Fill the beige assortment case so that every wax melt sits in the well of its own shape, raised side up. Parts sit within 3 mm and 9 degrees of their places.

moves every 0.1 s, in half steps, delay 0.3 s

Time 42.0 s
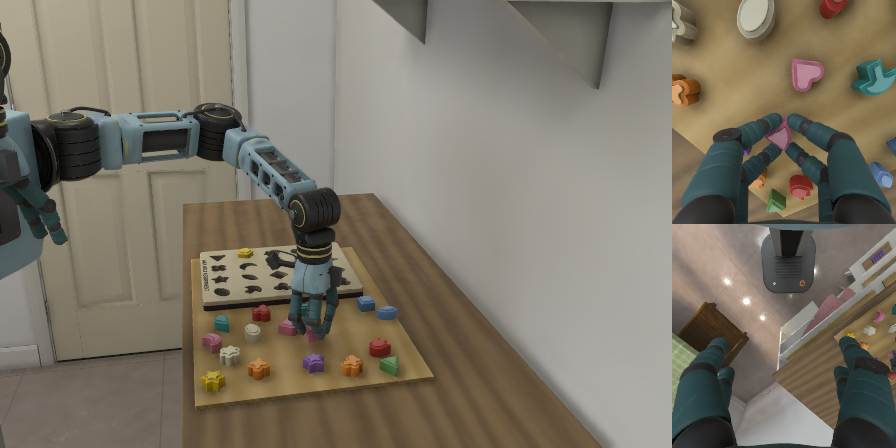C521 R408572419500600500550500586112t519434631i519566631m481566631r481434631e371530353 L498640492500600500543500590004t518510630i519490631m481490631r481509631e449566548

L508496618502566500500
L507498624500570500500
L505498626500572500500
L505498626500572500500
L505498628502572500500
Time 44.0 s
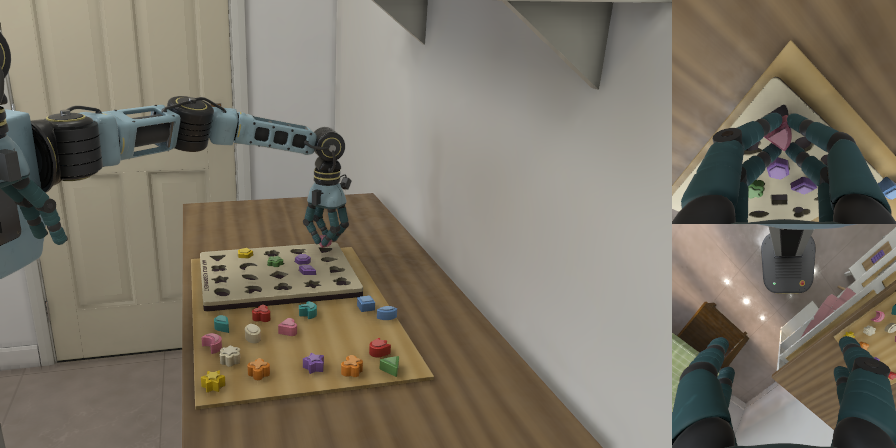C521 R408572419500600500550500586112t519434631i519566631m481566631r481434631e371531353 L505637586500600499580499440004t518510630i519490631m481490631r481509631e434565562

hold
hold
hold
L496500498
L498504498
L498508498500502500500
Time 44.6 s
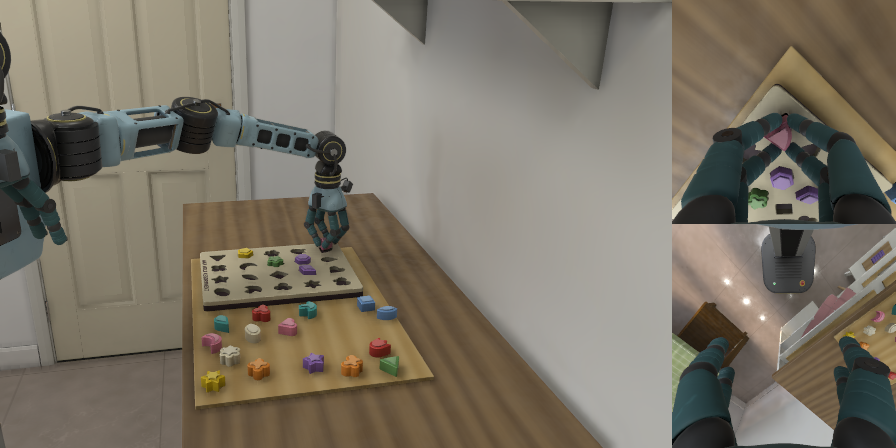C521 R408572419500600500550500586112t519434631i519566631m481566631r481434631e371531353 L505639588500600500579500438004t518510630i519490631m481490631r481509631e435566561

L498508498
L496508498
L496508498
hold
hold
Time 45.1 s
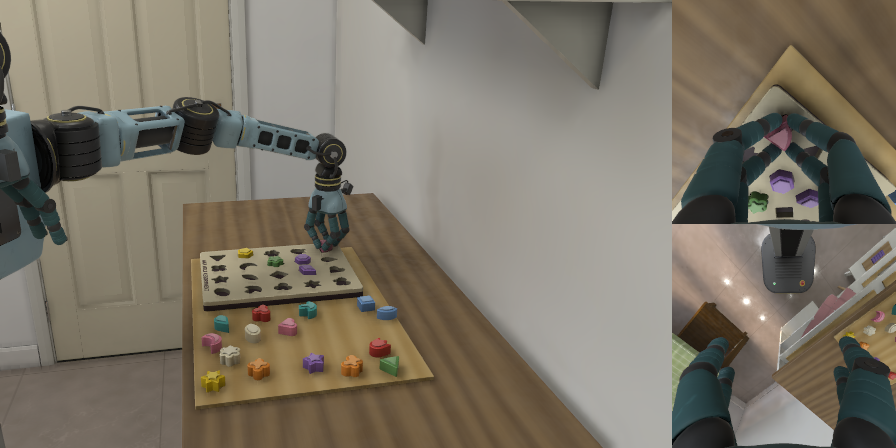C521 R408572419500600500550500586112t519434631i519566631m481566631r481434631e371531353 L505640588500600500578500438004t518510630i519490631m481490631r481509631e436566560

hold
L498500498t500498499i500505498m500504499r500496499
Lt500499500i500502500m500501500r500499500
Lt500501500i500499500m500499500r500501500
Lt500503500i500496500m500497500r500503500
Lt500505500i500494500m500495500r500505500
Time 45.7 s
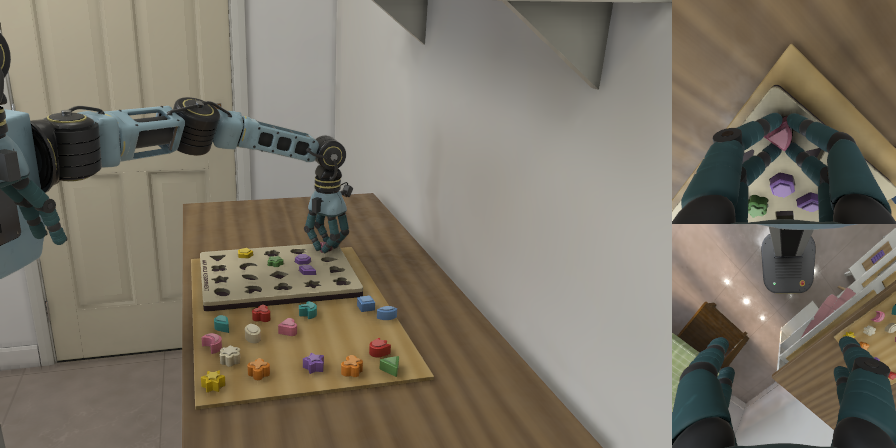C521 R408572419500600500550500586112t519434631i519566631m481566631r481434631e371531353 L505641588500600500578500438004t518511631i519491631m481490631r481509631e436566560

Lt500509500i500489500m500490500r500510500
L496490500t500507500i500488500m500490500r500512500
L496480498t500506500i500489500m500493500r500511500
L499472490500502500500t500501500i500495500m500498500r500505500
L501472476500506500500i500501500r500499500
